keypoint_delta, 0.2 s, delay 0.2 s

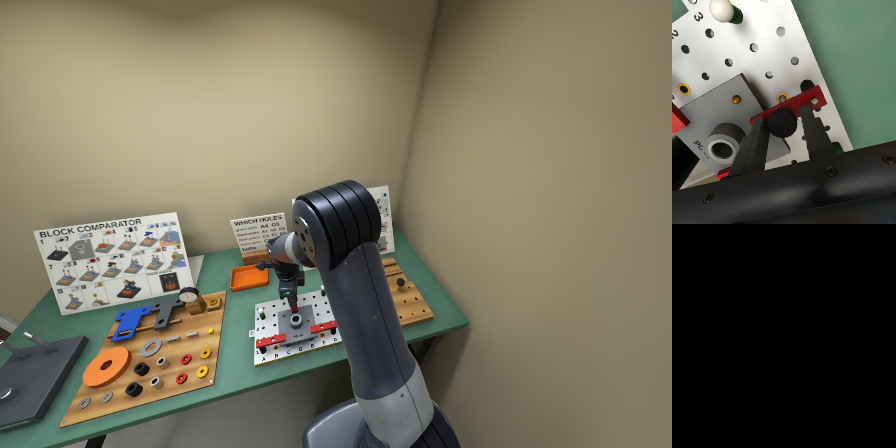R -140 640 431, 0 100 0, -7 0 100, 35. Base. Camera 706, 0 61 79, 100 0 0

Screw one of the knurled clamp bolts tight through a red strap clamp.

R499500500544500526457500472 B500500500
